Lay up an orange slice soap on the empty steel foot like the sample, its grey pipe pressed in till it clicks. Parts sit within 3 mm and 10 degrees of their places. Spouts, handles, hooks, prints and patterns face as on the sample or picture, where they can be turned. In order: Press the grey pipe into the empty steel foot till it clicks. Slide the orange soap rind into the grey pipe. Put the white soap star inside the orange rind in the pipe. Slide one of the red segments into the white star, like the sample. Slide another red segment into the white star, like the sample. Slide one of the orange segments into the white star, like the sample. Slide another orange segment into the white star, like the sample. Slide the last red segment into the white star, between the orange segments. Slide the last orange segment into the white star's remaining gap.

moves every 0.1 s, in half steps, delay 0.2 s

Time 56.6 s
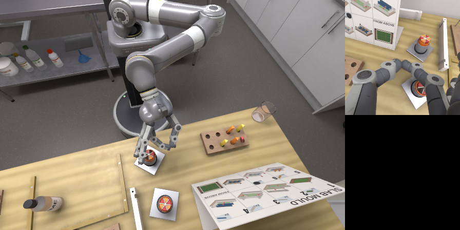C562 R500644291534562430410500456000t500487676i530611667m500507678r470617664e544605411

R445518487500522500500
R469520493500514500500t500502499
Rm500497499
hold
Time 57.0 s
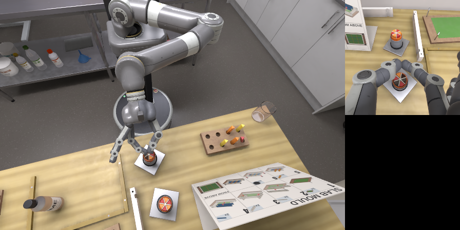C562 R482646287518563424403501477000t500487676i530611668m500507678r470617664e542609406

hold
Rm500497498
R512502505500498500500t500500499i500501499m500499499r500501499
R535506513500492500500t500491500i500507495m500510500r500504497
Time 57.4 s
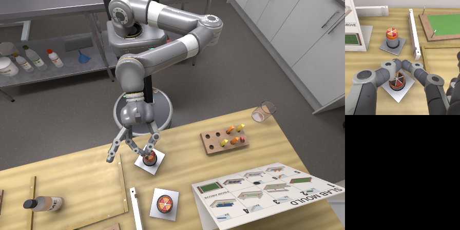C562 R480647287516563424402500480000t500487676i530611668m500507678r470617664e542611406

R560510523498488500500t500482500i500512491m500521501r500505496e514514543
R579512531500484500500t500480500i500511491m500524501r500505496e517516557
R592514536500480500500i500508493m500517500r500505496
R596514537500480500500t500493500r500505495
